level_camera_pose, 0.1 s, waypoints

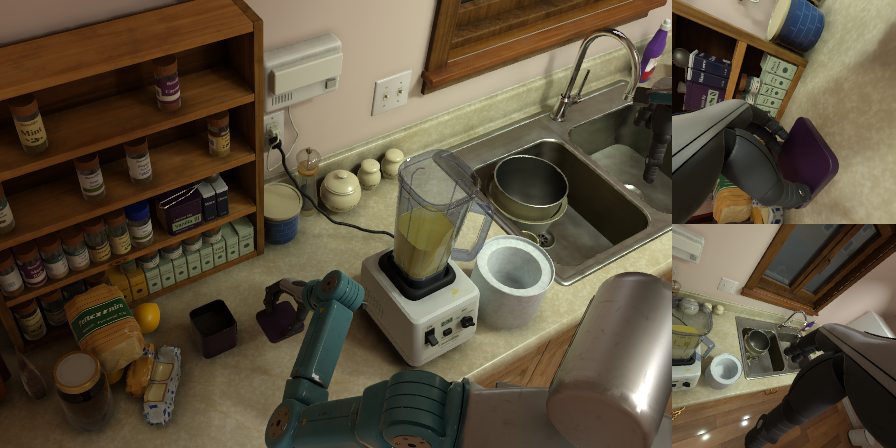R 473 622 745, 0 100 0, 22 0 98, 96, tips 15 -12 123, 21 106 124, 4 106 125. L -28 1278 895, -38 91 -18, 53 5 -85, 57, tips 13 -10 124, 22 -88 125, 4 -76 124. Camera 1391, 5 74 68, 100 -7 0
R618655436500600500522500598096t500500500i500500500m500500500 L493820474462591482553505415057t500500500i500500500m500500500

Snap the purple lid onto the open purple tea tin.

L483814474463591480553504416042t503480498i499516499
